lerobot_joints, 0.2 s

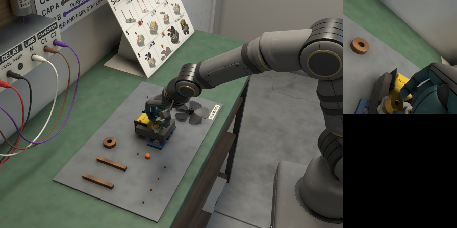R joints -18 19 -29 113 -12 19 32, 516 -93 933, -3 1 -100, 87 -50 -4, 6, tips 9 25 91, 15 50 92, 5 38 53. Torso joints 531. Base. Camera 296 653 1608, 18 -75 -63, -96 -26 3
{"j1.pos": -17.7, "j2.pos": 18.5, "j3.pos": -29.2, "j4.pos": 112.6, "j5.pos": -11.6, "j6.pos": 18.9, "j7.pos": 32.0, "grip.pos": 8, "thumb_x.pos": 9.5, "thumb_y.pos": 25.0, "thumb_z.pos": 90.5, "index_x.pos": 15.2, "index_y.pos": 49.9, "index_z.pos": 91.8, "middle_x.pos": 5.2, "middle_y.pos": 38.3, "middle_z.pos": 52.6, "t1.pos": 530.7, "forward.pos": 0.0, "left.pos": 0.0, "turn_left.pos": 0.0}

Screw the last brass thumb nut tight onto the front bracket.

{"j1.pos": -27.8, "j2.pos": 21.9, "j3.pos": -38.1, "j4.pos": 110.9, "j5.pos": -16.1, "j6.pos": 22.8, "j7.pos": 47.3, "grip.pos": 0, "thumb_x.pos": 16.8, "thumb_y.pos": 41.3, "thumb_z.pos": 81.2, "index_x.pos": 19.1, "index_y.pos": 33.5, "index_z.pos": 80.3, "middle_x.pos": 5.2, "middle_y.pos": 37.9, "middle_z.pos": 52.9, "t1.pos": 530.6, "forward.pos": 0.0, "left.pos": 0.0, "turn_left.pos": 0.0}
